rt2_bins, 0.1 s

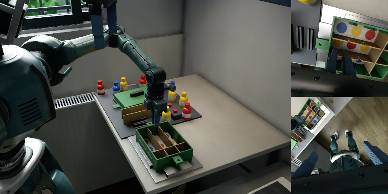R 351 -25 1410, 0 0 -100, 0 -100 0, 110. L 444 266 963, 1 0 -100, 52 -85 1, 13. Base. Camera 529 -637 1597, -12 86 -49, 99 13 -1

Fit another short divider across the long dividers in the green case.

0 128 128 128 128 128 128 0 118 143 128 128 128 128 225 128 128 128
